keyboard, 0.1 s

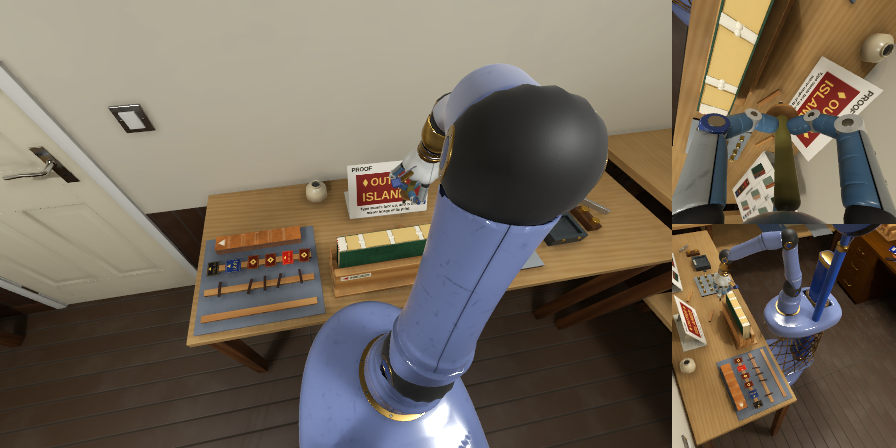R 191 508 480, -6 98 19, -16 -20 97, 10, tips 0 -15 132, 11 6 131, -11 6 132. Base. Head -10 54. Camera 1596, 0 81 59, 100 0 0

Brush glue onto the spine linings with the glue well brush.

> d17 r1 s15 x10
